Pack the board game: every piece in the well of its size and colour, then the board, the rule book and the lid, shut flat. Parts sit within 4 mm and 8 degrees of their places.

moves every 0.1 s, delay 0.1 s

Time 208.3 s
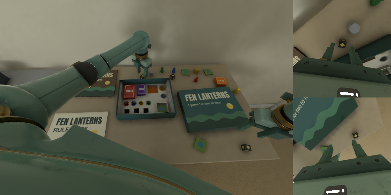C558 R599611284500600500593500463060e618586221 L496631378501600500575499434047e446576325

L502511501
L502513500500499500500
L500512500500499500460
L499508500500499500460
L500504500500500500471
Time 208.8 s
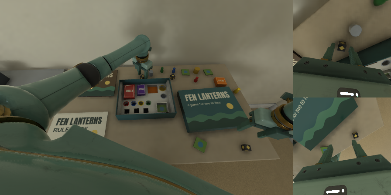C558 R599611284500600500593500463060e618586221 L497636378500600500576500435029e449577324

hold
hold
hold
hold
L500491499
L499477497500501500500
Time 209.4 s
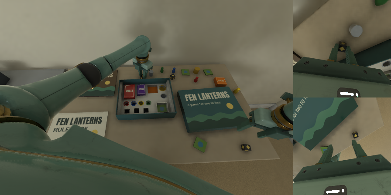C558 R599611284500600500593500463060e618586221 L497636379500600500576500435024e449577324

L496459489500504500500
L492451477500509500500
L487460460500516500500
L482479447499521500500
L480497440498523501500
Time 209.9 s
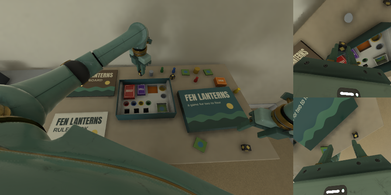C558 R599611284499600500593500463060e618586221 L494618369501600502567501426024e437575325

L479507437498524501500e460510481
L479513437498524501500e464512477
L479514437499524501500e466511476
L480514438499524501500e469509476
L481515441499523500500e472509475
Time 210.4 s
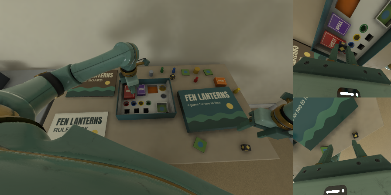C558 R599611284500600500593500463060e618586221 L484621337500600501530501405024e416580315

L485517456499517500500e480509478
L491518473499510501500e489510482
L496512488499505501500
hold
hold
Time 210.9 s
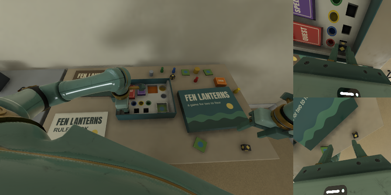C558 R599611284500600500593500463060e618586221 L477629318500600500505500400024e407585304

hold
L499502499
L499505498
L499507499500499500500
L500508499
L500510500
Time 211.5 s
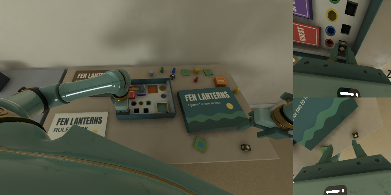C558 R599611284500600500593500463060e618586221 L477631317500600500505500400024e407586303

L500511499
L499507500
hold
hold
hold
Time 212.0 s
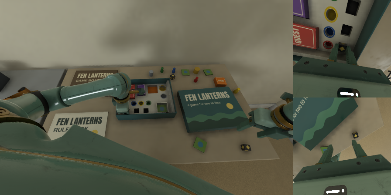C558 R599611284500600500593500463060e618586221 L477635317500600500505500400024e407588301

L500500499500500500510
L500500499500500500508
hold
hold
R505501502500500500483 L500494501
R513502507500499500500 L500483501500499500500
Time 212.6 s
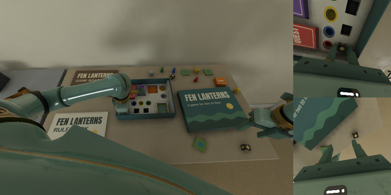C558 R599611284500600500593500463060e618586221 L477635317500600500505500400032e407588301

R525505515500498500500 L496470507500494500500
R539508523500496500500 L490458517500485500500
R548510529500496499500 L481457529500475500528
R551511531501496499500e493502526 L475463538500466500500e481467511
R551510531501495499500e488504532 L474474538500465499500e483475504
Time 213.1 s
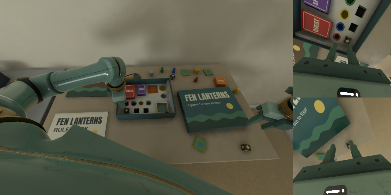C558 R615615293499600499595501467043e617586226 L473620324500600500525500403040e403576309

R551510530501495499500e485503538 L479482530500472499500
R545509526500496499500e484499538 L487490519500482500500
R533507519500497498500e486497531 L495495508
R519504511e490498520
R508501505 L499500499
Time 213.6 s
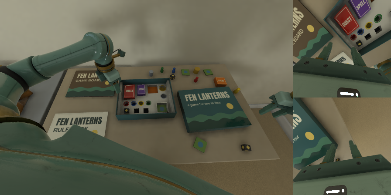C558 R638620307499600499597501474043e611586244 L464611337500600500563500422060e398568310

R502499502501500499500
R501499500
hold
B500500503
B500499513
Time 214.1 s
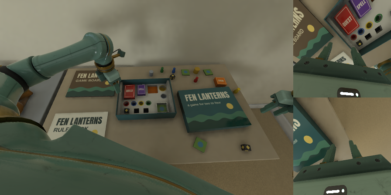C558 R640621308500600500597500475043e610586246 L464611337500600500562500422060e398568310

B501497527
B501495541
B501494554
B501494564
B502493571
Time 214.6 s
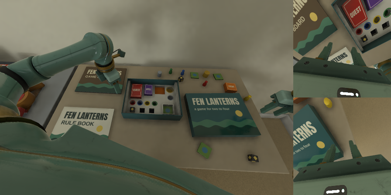C558 R640621308500600500597500475043e609586246 L464611337500600500562500422060e397568310

B502492576
B502492577
B502492575
B502493571
B501494564
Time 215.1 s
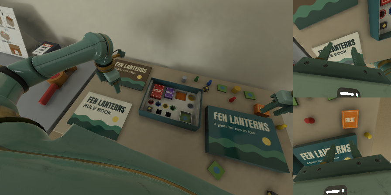C558 R640621308500600500597500475043e610586246 L464611337500600500562500422060e398568310

B501495552
B501496539
B500497526
hold
hold
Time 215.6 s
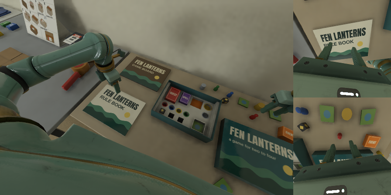C558 R640621308500600500597500475043e610586246 L464611337500600500562500422060e398568310

hold
hold
R499508501
R499516501
R498524502e481512508
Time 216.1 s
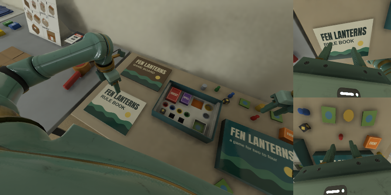C558 R640622308500600500597500475043e609586246 L464611337500600500562500422060e398568310

R498527503
R498527502
R499523500e482509507
R500519499
R500516500500499499460
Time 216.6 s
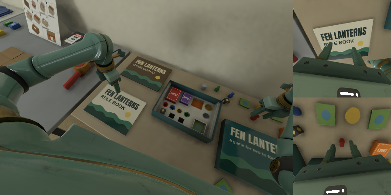C558 R639635309499600500597501475043e600592250 L464611337500600500562500422060e398568310

R500509500500499499460
R500504500500500500474
hold
hold
hold
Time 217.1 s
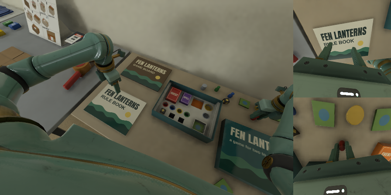C558 R639639310500600500597500475019e598592252 L464611337500600500562500422060e398568310

R499491499
R496478500500499500500
R485463502500497500500
R470457504500494500500e516495490
R454467507500491500500e512497490
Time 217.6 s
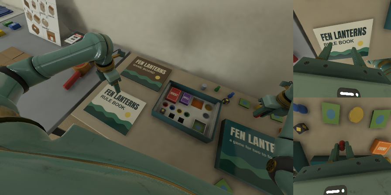C558 R635628310501600500598499478019e599592250 L464611337500600500562500422060e398568310

R443482509500489501500
R437492510499487502500
R435495511499487502500
R435497511500487501500
R435497510500487501500
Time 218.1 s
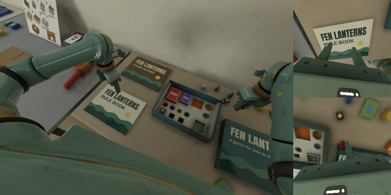C558 R606621315501600500600499499019e600593248 L464611337500600500562500422060e398568310

R434497510500487501500
R435497511500487501500
R434497511500486501500
R435497510500487501500
R435497510500487501500
